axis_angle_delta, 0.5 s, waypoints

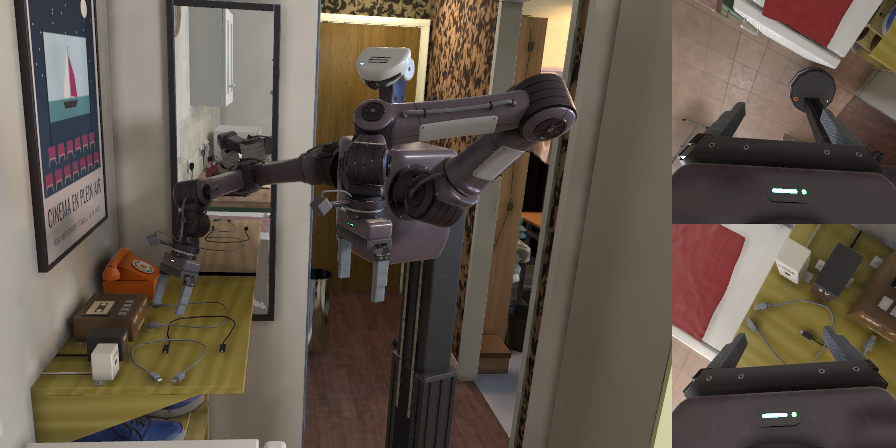R 543 -186 151, 35 17 -92, 26 -96 -7, 110. L 318 357 376, 0 0 -100, 0 -100 0, 110. Base. Camera 797 1174 732, -45 -86 -26, -89 45 5

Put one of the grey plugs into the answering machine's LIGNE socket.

right position: -0.7 -3.3 -2.5; rotation: -0.94 -0.11 -0.33 4.4
left position: 0.0 0.0 0.0; rotation: 0.53 -0.85 0.03 0.1
base: 0.0 0.0 0.0
